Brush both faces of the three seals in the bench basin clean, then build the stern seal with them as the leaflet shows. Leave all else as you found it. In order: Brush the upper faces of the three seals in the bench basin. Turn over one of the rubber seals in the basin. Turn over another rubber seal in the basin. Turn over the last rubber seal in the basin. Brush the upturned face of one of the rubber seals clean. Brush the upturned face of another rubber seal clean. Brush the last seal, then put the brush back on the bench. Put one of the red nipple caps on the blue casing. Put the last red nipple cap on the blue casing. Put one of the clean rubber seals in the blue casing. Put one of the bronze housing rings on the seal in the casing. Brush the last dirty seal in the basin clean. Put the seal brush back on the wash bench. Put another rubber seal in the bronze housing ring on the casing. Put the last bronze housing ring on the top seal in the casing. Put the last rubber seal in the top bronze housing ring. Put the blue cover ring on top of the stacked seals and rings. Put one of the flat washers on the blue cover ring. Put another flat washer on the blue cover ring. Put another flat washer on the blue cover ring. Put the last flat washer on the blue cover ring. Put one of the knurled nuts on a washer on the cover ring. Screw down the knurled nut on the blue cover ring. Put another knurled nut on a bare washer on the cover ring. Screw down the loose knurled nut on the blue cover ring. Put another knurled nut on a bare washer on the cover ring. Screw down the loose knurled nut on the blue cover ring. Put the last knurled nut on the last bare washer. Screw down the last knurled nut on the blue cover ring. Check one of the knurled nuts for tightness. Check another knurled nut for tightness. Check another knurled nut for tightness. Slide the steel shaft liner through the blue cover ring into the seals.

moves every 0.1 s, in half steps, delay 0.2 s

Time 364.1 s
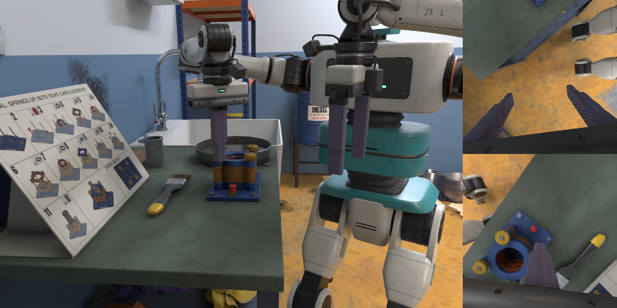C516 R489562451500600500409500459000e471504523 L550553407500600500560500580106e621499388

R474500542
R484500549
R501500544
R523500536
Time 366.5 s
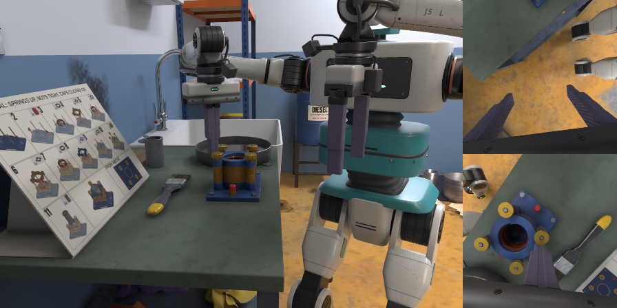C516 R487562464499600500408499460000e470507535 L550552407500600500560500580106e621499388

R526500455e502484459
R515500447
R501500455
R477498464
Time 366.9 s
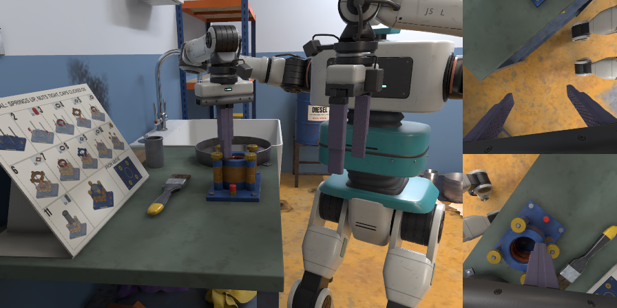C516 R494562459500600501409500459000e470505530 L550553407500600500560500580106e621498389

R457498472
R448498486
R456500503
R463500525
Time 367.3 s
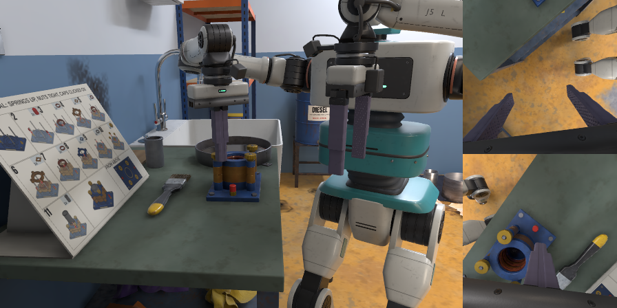C516 R490562451501600500409501459000e471505524 L550553407500600500560500580106e622499388

R474500542
R484500549
R499500545
R522500540
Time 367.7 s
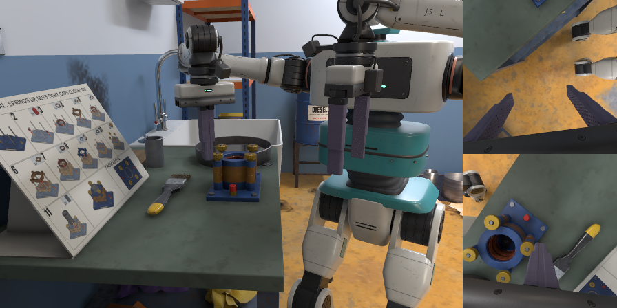C516 R482562456500600499408500460000e470506529 L550553407500600500560500580106e621499388

R531492534
R526478533
R525472529
R507480510
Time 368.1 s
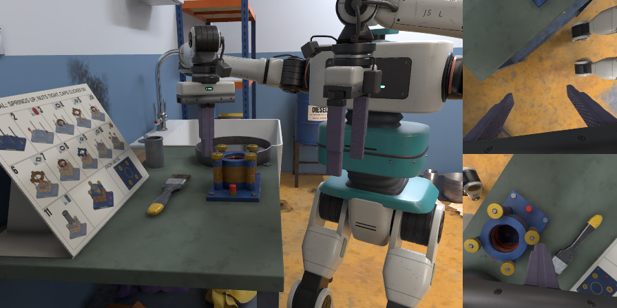C516 R483562462498600499408498461000e470507535 L549553407500600501560499580106e621499388

hold
hold
hold
R513498473500456500540
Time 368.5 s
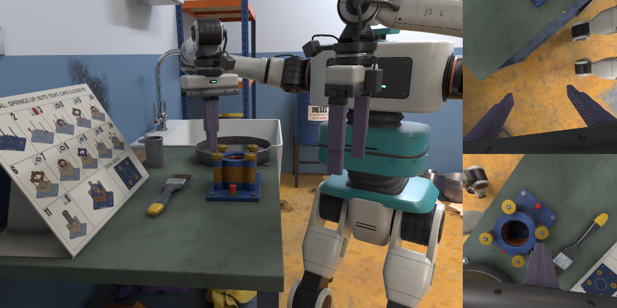C516 R485558464500600500408500460000e470506537 L550553407500600500560500580106e621499388

R521500449500410500540e501490449
R515516463500396500540e501498463
R506530489499404499540
R500522500499440499521
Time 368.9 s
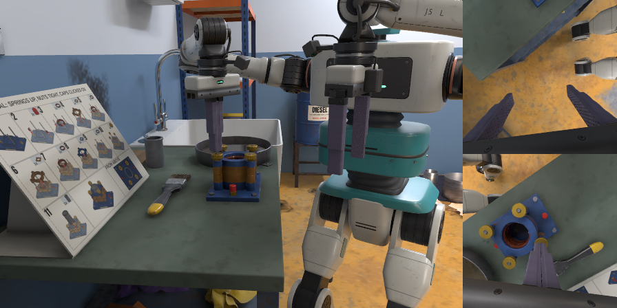C516 R488558459500600500427500432000e470505530 L550553407500600500560500580106e621499388

hold
hold
hold
R500500500500500500500
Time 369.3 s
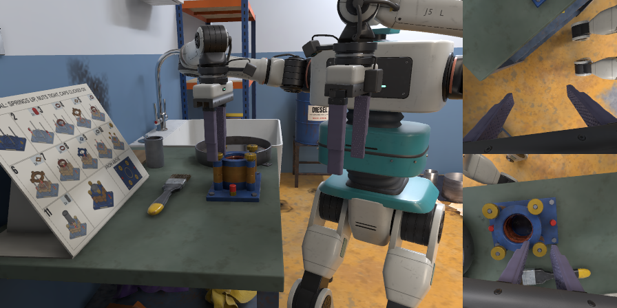C516 R488562457500600500466500406042e470507529 L550553407500600500560500580106e621498388

hold
hold
R500500500500500500460
R499500501500500500460
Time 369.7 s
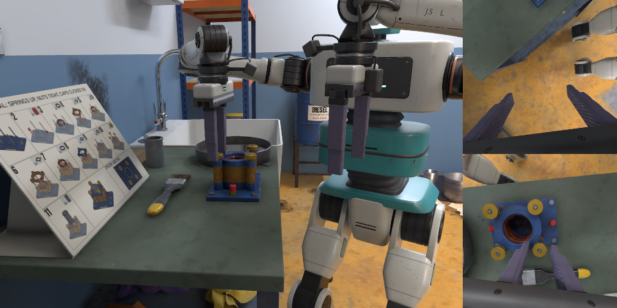C516 R488562457500600500466500406042e470507529 L550553407500600500560500580106e621498388

R500500500500500500460
hold
R500500500500500500461
hold
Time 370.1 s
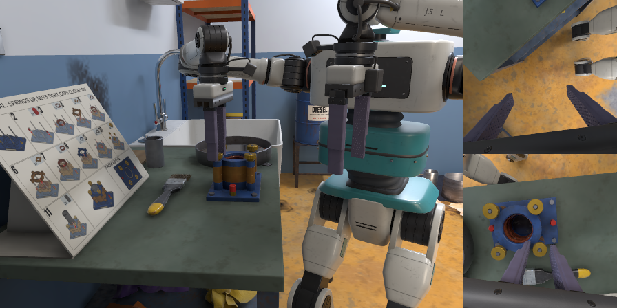C516 R488562457500600500466500406028e470507529 L550553407500600500560500580106e621498388

R500500500500522500500
R500500500500562500500
R500500500500590500500
R500500500500598500500e503488500
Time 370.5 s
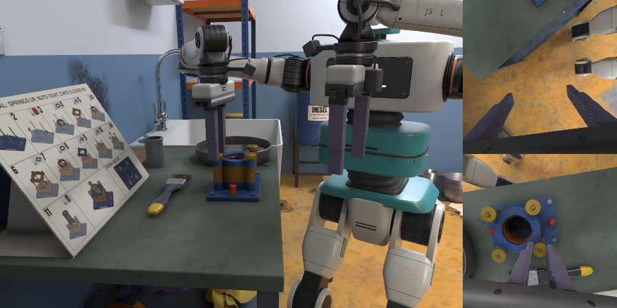C516 R488562458500600500454500411026e470507529 L550553407500600500560500580106e621498388

R500500500500584500500
R500500500500558500500
R500500500500538500500
R500500500500532500500
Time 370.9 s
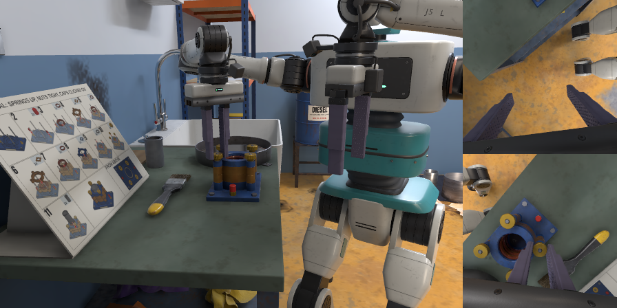C516 R488562458500600500410500457026e470505530 L550553407500600500560500580106e621499388

R500500500500532500500
R499500501501534501500
R500500500501534501500
R500500500500534500500
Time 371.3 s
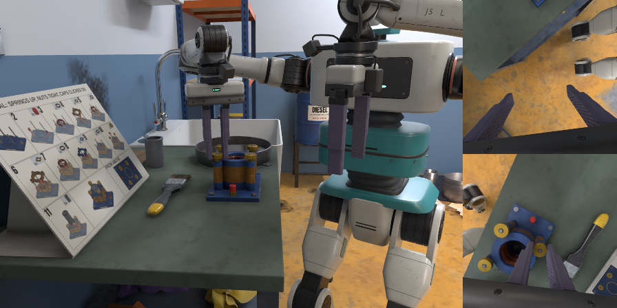C516 R488562458500600500402500480026e470505530 L550553407500600500560500580106e621499388

R500500500500534500500
R500500500500534500500
R500500500500534500500
R500500500500534500500
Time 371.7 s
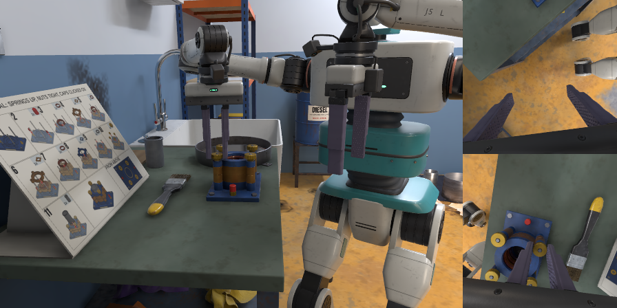C516 R488562458500600500400500504027e470505529 L550553407500600500560500580106e621499388

R500500500500548500500
R500500500500572500500e501490504
R500500500500590500500
R500500500501596501500
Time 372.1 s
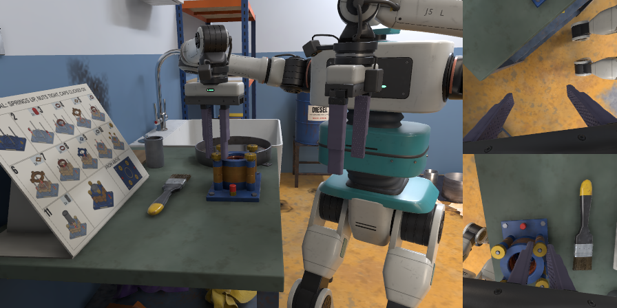C516 R488562458500600500408500538026e470505530 L550553407500600500560500580106e621499388

R500500500501584501500
R499500499499558501500
R500500500499540501500
R500500500500534500500
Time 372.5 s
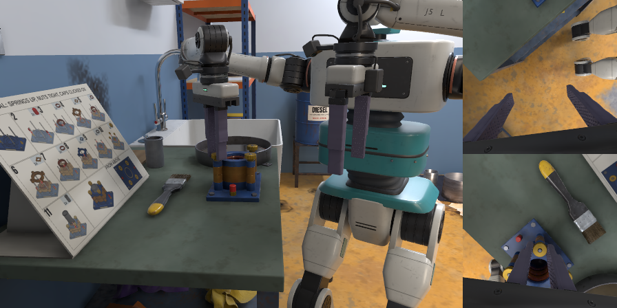C516 R488562457500600500448500585027e471503530 L550553407500600500560500580106e621498388

R500500500501532499500
R500500500500530500500
R500500500500524500500e501494501
hold
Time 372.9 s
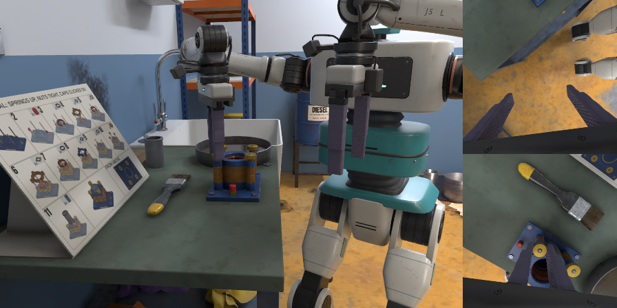C516 R488562457500600500471500596026e471503530 L550553407500600500560500580106e621498388

R500500500500494500500
hold
hold
hold
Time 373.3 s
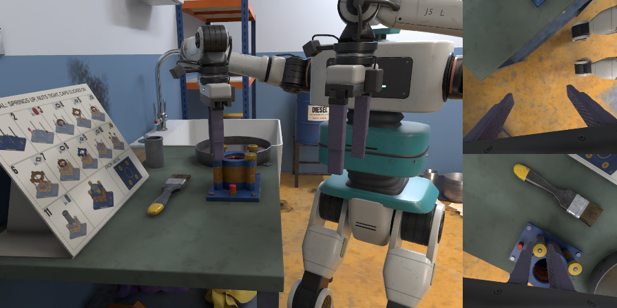C516 R488562457500600500474500597025e471502530 L550553407500600500560500580106e621498388

hold
R500500500500544500500
R500500500500588500500
R500500500500606500500
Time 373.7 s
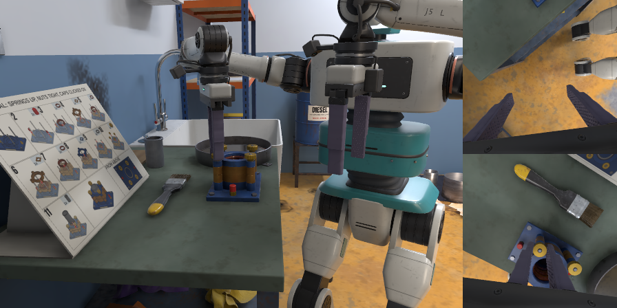C516 R488562458500600500478500598026e471502530 L550553407500600500560500580106e621498388

R500500500500608500500
R500500500500606500500
R500500500500598500516
R500500500501562499500
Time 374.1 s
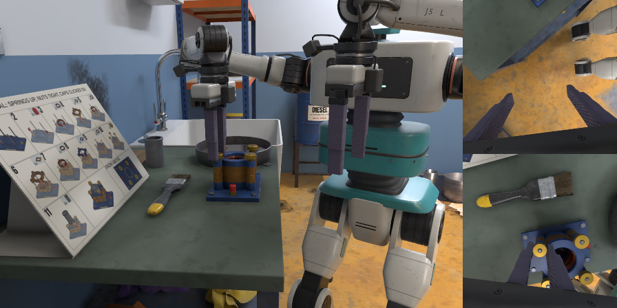C516 R488562458500600500554500584027e471502530 L550553407500600500560500580106e621498388

R500500500501522499500
hold
R500498500500494500500
R500482500500456500500e503488500
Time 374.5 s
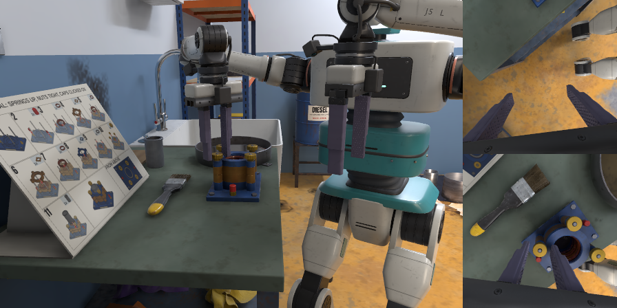C516 R488562458501600500581500559042e471501530 L550553407500600500560500580106e621498388

R501470501500416500500
R511476509500398500500
R521492516500396500500
R524500519500396500500
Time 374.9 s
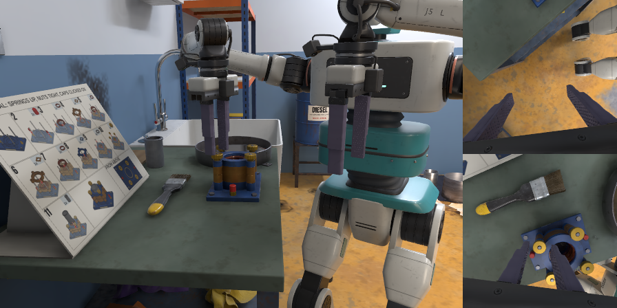C516 R488559458500600500557500582042e471500530 L550553407500600500560500580106e621498388

R525502520500396500500
R525500520500396500500e498504513
R525500520500394500500e500502511
R525500520500394500500e498506513
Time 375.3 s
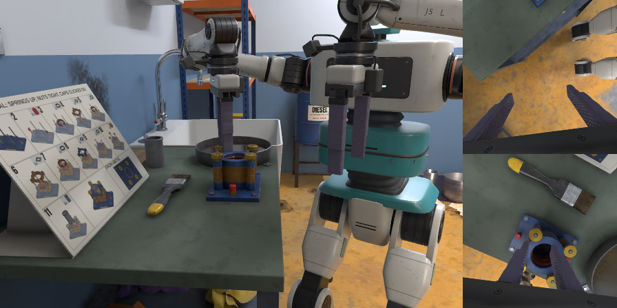C516 R494558462500600500471500596042e471502532 L550553407500600500560500580106e621498388

R525500520501396499500e497510511
R524500519501396499500e497508508
R524500519501396499500e497508508
R525500520500396497500e500508506
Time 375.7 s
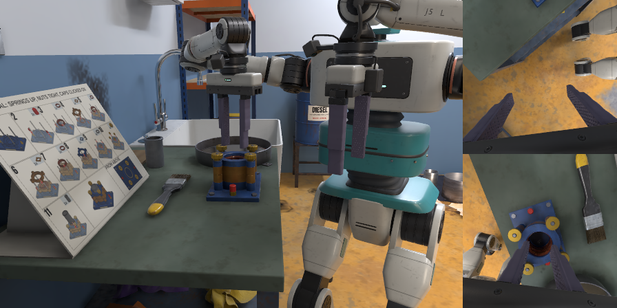C516 R500558467499600500411499545042e471503534 L550553407500600500560500580106e621499388

R525500520499396499500e500508508
R525500520500396500500e498506507
R525500520500396500500e500506503
R524500519501396499500e499508501
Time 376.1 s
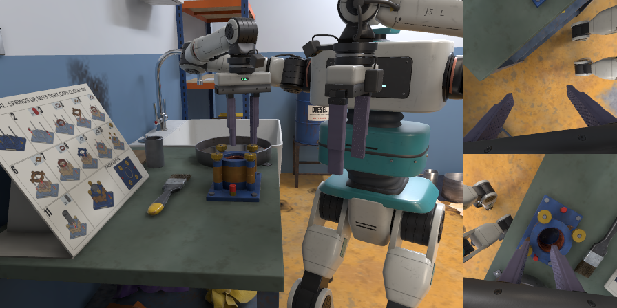C516 R505558471500600499406499467042e470505536 L550553407500600500560500580106e621498388

R522504517501396499500e499508501
R514518512500396500500
R504530504500402500500
R500522500501440499500
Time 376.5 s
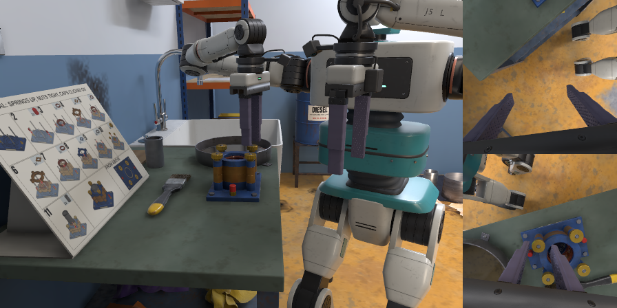C516 R510558475500600500450500414042e470506537 L550553407500600500560500580106e621499388

hold
R500500500500498500500
hold
R500500500500500500460
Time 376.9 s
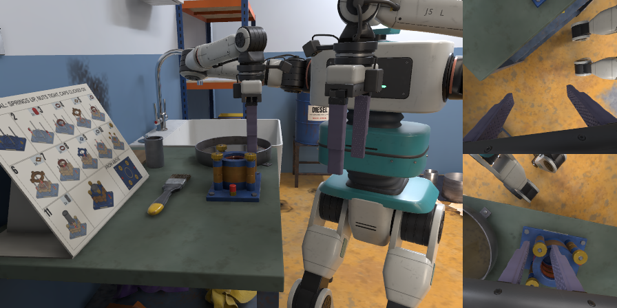C516 R510562475500600500494500400042e470510537 L550552407500600500560500580106e621499388

R500500500500500500460
R500500500500500500460
R500500500500500500460
hold
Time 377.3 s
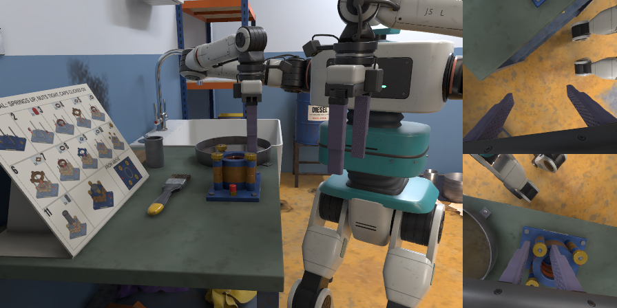C516 R510562475500600500494500400030e470510537 L550553407500600500560500580106e621499388

hold
R500500500500508500500
R500500500500540500500
R500500500500576500500
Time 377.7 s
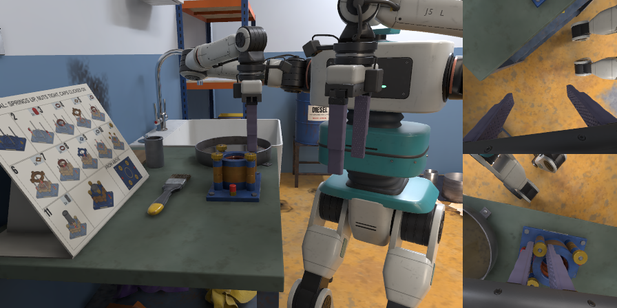C516 R510562475500600500494500400026e470510537 L550553407500600500560500580106e621499388

R500500500500592500500e501490504
R500500500500480500500
hold
hold
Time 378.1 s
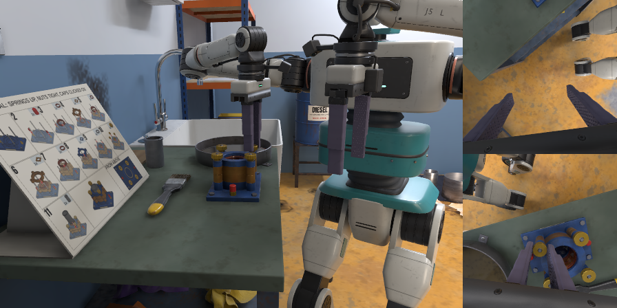C516 R510562475500600500450500414028e470509537 L550552407500600500560500580106e621498388

hold
hold
R500500500500546500500
R500500500500590500500
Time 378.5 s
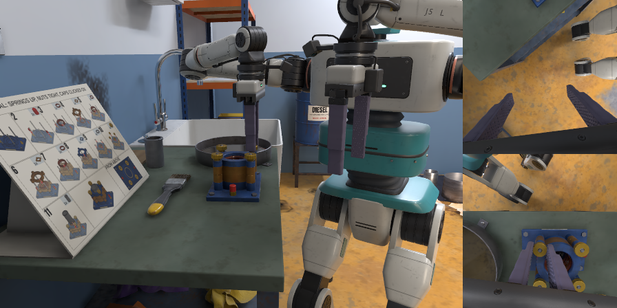C516 R510562475500600500475500403026e470509537 L550553407500600500560500580106e621498388

R500500500500606500500
R500500500500608500500
R500500500500606500500e503486506
R500500500500598500516
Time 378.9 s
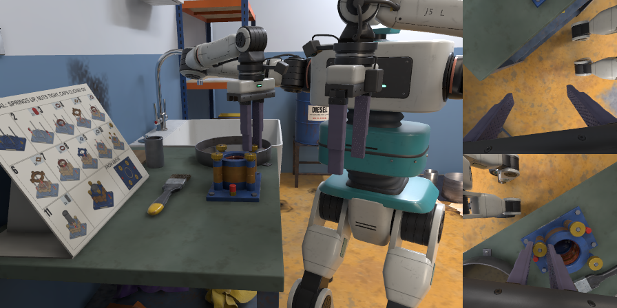C516 R510562475500600500429500429027e470509537 L550553407500600500560500580106e621498388

R500500500500562500500
R500500500500522500500
hold
hold
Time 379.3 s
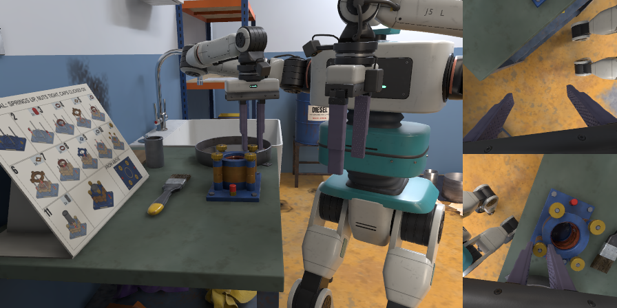C516 R510562475500600500401500489027e470507537 L550552407500600500560500580106e621499388

hold
R500496500500496500500
R500482500500470500500
R494470500500440500500
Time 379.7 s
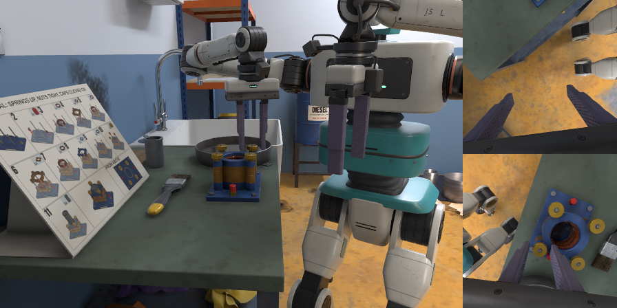C516 R510562475500600500401500489042e470507538 L550553407500600500560500580106e621499388

R462478504500428500500
R426494507500426500500
R411500511500426500500
R415504510500426500500
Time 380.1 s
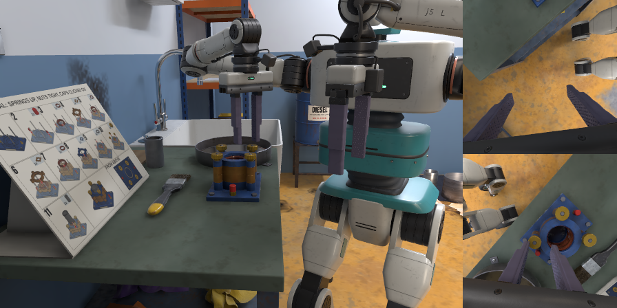C516 R505557476500600500415500447042e470507539 L550553407500600500560500580106e621499388

R449518505500426500500e504508524
R484530501501430501500
R499522501500458503500
R500508500500486500500
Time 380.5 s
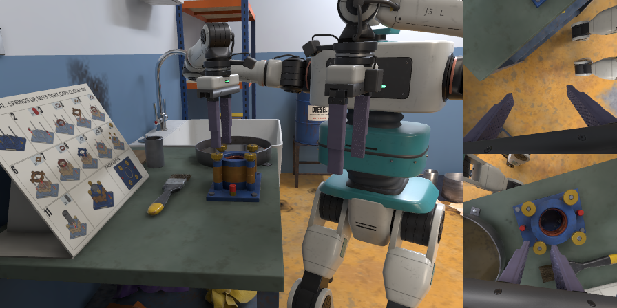C516 R490560477501600500456500410042e471511547 L550552407500600500560500580106e621499388

R500500500500498500500
hold
R501500499500500500460
R500500500500500500460
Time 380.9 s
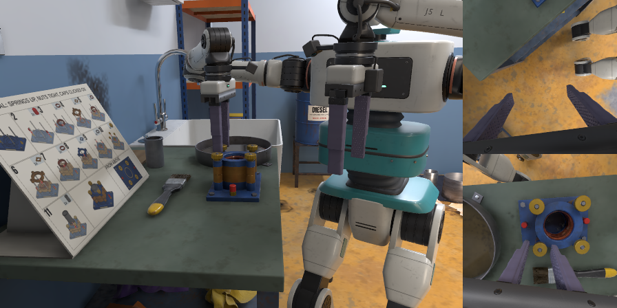C516 R490562477500600500468500405042e471512548 L550553407500600500560500580106e621499388

R500500500500500500460
hold
R500500500500500500468
hold
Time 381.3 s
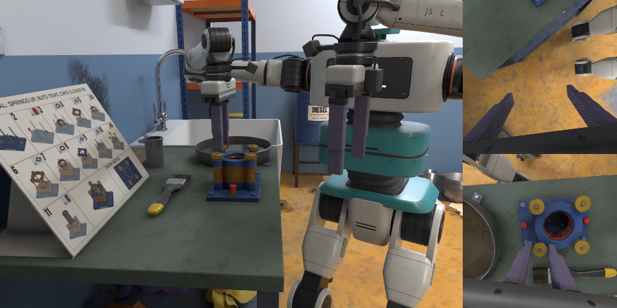C516 R490562477500600500468500405027e471512548 L550553407500600500560500580106e621499388

R500500500500508500500
R500500500500542500500
R500500500501574501500
R500500500500494500500
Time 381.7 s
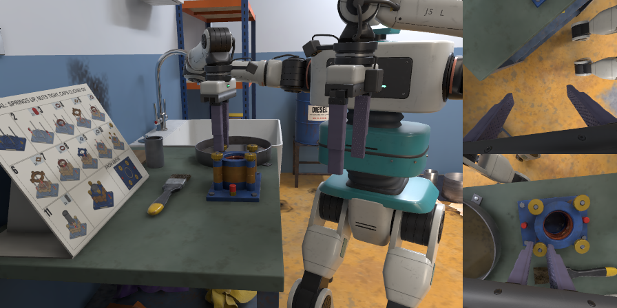C516 R490562477500600500462500407027e471512548 L550553407500600500560500580106e621499388

hold
hold
hold
hold
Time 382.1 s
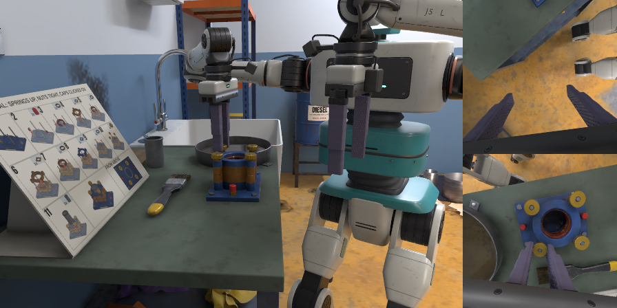C516 R490562477500600500458500409026e471513547 L550553407500600500560500580106e621499388

R500500500500544500500
R500500500500588500500
R500500500500602500500e501494504
R500500500501604501500
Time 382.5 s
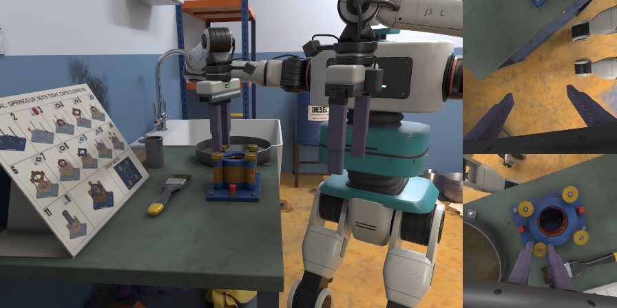C516 R490562477500600500438500422026e471513547 L550553407500600500560500580106e621499388

R500500500501606501500
R500500500500600500516
R500500500500564500500
R500500500500524500500
